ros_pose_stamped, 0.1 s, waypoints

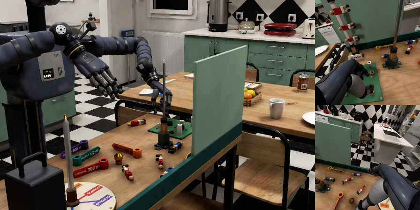R 560 -130 292, 6 40 -91, 99 -17 0, 96, tips 15 -12 123, 21 106 124, 4 106 125, -13 107 122, -28 104 102. L 490 262 91, 11 -38 -92, -96 -27 0, 15, tips 15 -26 125, 15 -68 126, 7 -44 74, -10 -40 66, -21 -39 59. Base. Camera 1373 -966 600, -56 77 -30, 81 59 0
right_pose: {position: {x: 0.5602, y: -0.1299, z: 0.2917}, orientation: {x: -0.748, y: -0.631, z: -0.156, w: 0.135}}
right_gripper: {position: 0.0960}
right_thumb: {thumb_x: 0.0150, thumb_y: -0.0120, thumb_z: 0.1231}
right_index: {index_x: 0.0211, index_y: 0.1056, index_z: 0.1242}
right_middle: {middle_x: 0.0040, middle_y: 0.1063, middle_z: 0.1253}
right_ring: {ring_x: -0.0125, ring_y: 0.1067, ring_z: 0.1216}
right_little: {little_x: -0.0281, little_y: 0.1044, little_z: 0.1022}
left_pose: {position: {x: 0.4897, y: 0.2621, z: 0.0910}, orientation: {x: 0.780, y: -0.593, z: 0.161, w: 0.121}}
left_gripper: {position: 0.0149}
left_thumb: {thumb_x: 0.0150, thumb_y: -0.0260, thumb_z: 0.1245}
left_index: {index_x: 0.0153, index_y: -0.0683, index_z: 0.1256}
left_middle: {middle_x: 0.0067, middle_y: -0.0436, middle_z: 0.0737}
left_ring: {ring_x: -0.0101, ring_y: -0.0402, ring_z: 0.0662}
left_little: {little_x: -0.0211, little_y: -0.0392, little_z: 0.0594}
base: {forward: 0.0000, left: 0.0000, turn_left: 0.000}

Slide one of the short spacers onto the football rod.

right_pose: {position: {x: 0.5603, y: -0.1296, z: 0.2916}, orientation: {x: -0.748, y: -0.632, z: -0.153, w: 0.132}}
left_pose: {position: {x: 0.4692, y: 0.2856, z: 0.0729}, orientation: {x: 0.740, y: -0.642, z: 0.153, w: 0.131}}
left_gripper: {position: 0.0160}
left_thumb: {thumb_x: 0.0150, thumb_y: -0.0251, thumb_z: 0.1247}
left_index: {index_x: 0.0152, index_y: -0.0689, index_z: 0.1257}
left_middle: {middle_x: 0.0066, middle_y: -0.0437, middle_z: 0.0738}
left_ring: {ring_x: -0.0102, ring_y: -0.0402, ring_z: 0.0651}
left_little: {little_x: -0.0209, little_y: -0.0394, little_z: 0.0589}
base: {forward: -0.0002, left: 0.0000, turn_left: 0.000}
